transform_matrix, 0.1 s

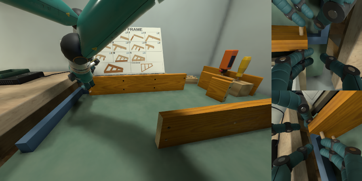R 603 253 85, 64 45 -62, -14 -73 -67, 14, tips 0 -16 146, 12 16 145, -12 14 146. L 671 273 107, 16 23 -96, -15 97 20, 12, tips 0 15 146, 12 -15 147, -12 -14 147. Base. Head 0 25. Camera 197 -1 232, 91 0 -42, 0 -100 0
right matrix: 0.755 -0.140 0.640 0.603 -0.517 -0.727 0.452 0.253 0.402 -0.672 -0.621 0.085; gripper: 0.014; thumb: 0.000 -0.016 0.146; index: 0.012 0.016 0.145; middle: -0.012 0.014 0.146
left matrix: -0.976 -0.148 0.161 0.671 -0.110 0.968 0.226 0.273 -0.189 0.203 -0.961 0.107; gripper: 0.012; thumb: 0.000 0.015 0.146; index: 0.012 -0.015 0.147; middle: -0.012 -0.014 0.147
base: 0.000 0.000 0.000
head: 0.000 0.435

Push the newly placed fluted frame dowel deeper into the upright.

right matrix: 0.750 -0.124 0.649 0.616 -0.514 -0.727 0.455 0.252 0.415 -0.675 -0.609 0.086; gripper: 0.012; thumb: 0.000 -0.017 0.146; index: 0.012 0.012 0.148
left matrix: -0.980 -0.132 0.149 0.667 -0.096 0.970 0.225 0.272 -0.174 0.206 -0.963 0.103; gripper: 0.013; thumb: 0.000 0.015 0.145; index: 0.012 -0.015 0.146
